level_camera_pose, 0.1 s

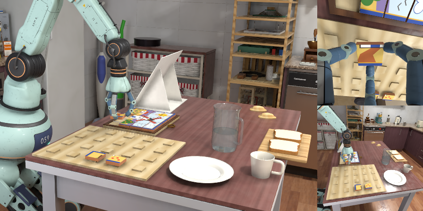R -139 438 1487, 1 100 1, 73 0 -68, 51, tips 0 -35 146, 30 17 146, -27 16 146. Base. Camera 527, 1 26 97, 100 -4 0
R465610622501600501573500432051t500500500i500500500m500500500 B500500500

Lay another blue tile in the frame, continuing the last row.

R466610633504600504541502409037t500507499i493494498m505497499
